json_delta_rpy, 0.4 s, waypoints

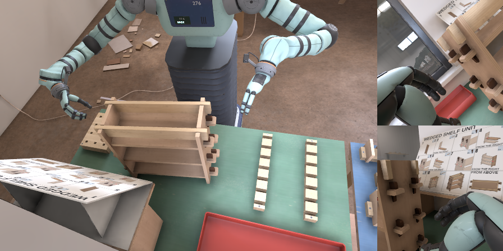R 535 -321 1023, -2 81 -59, 95 19 23, 40, tips 13 13 104, 18 66 105, 3 65 105. L 470 263 1045, 42 -22 -88, -88 14 -46, 40, tips 13 -13 104, 18 -65 106, 4 -66 105. Base. Camera 991 298 1692, -53 -26 -81, -23 96 -15

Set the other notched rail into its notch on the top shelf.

{"right": {"position": {"x": 0.2, "y": 0.0, "z": -0.2}, "thumb": {"thumb_x": 0.1, "thumb_y": -0.2, "thumb_z": 0.0}, "index": {"index_x": 0.0, "index_y": 0.1, "index_z": 0.0}, "middle": {"middle_x": 0.0, "middle_y": 0.1, "middle_z": 0.0}}, "left": {"position": {"x": 0.4, "y": 1.0, "z": -2.5}, "rotation": {"roll": 0.1, "pitch": 0.1, "yaw": 0.2}, "grip": 0.49, "thumb": {"thumb_x": 0.1, "thumb_y": 0.1, "thumb_z": 0.0}, "index": {"index_x": 0.0, "index_y": -0.1, "index_z": 0.0}, "middle": {"middle_x": -0.3, "middle_y": 0.3, "middle_z": 0.2}}}
